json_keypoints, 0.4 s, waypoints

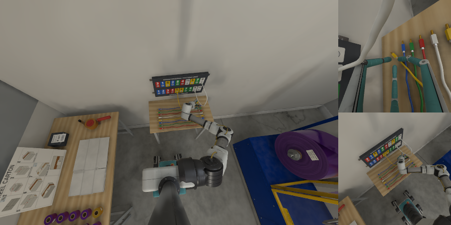R 673 -356 47, 52 -51 -68, -49 48 -73, 21, tips 0 -17 199, 15 9 200, -15 9 200. Base. Camera 44 -13 1136, 44 -4 -89, -9 -100 0
{"arm": {"points": [609.8, -294.7, 128.6, 682.6, -366.0, 62.0, 662.4, -346.3, 31.6], "thumb": [0.0, -17.1, 199.3], "index": [14.8, 8.5, 199.7], "middle": [-14.8, 8.8, 199.7]}, "base": [0.0, 0.0, 0.000]}

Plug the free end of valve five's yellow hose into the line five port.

{"arm": {"points": [640.4, -324.5, 106.7, 713.8, -395.2, 39.9, 693.2, -375.5, 9.5], "index": [15.0, 8.8, 199.5], "middle": [-15.2, 9.1, 199.6]}, "base": [-0.2, 0.0, 0.000]}
